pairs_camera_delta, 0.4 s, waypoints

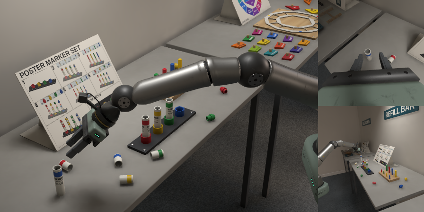R -258 123 1333, -73 65 23, -17 -50 85, 48. Base. Camera 1712, -1 -86 -51

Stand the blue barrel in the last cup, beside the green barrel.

position x=-25 y=+37 z=+0 rotation rx=-0.4 ry=-0.3 rz=+1.4 | base forward=+0 left=+0 turn_left=+0.0
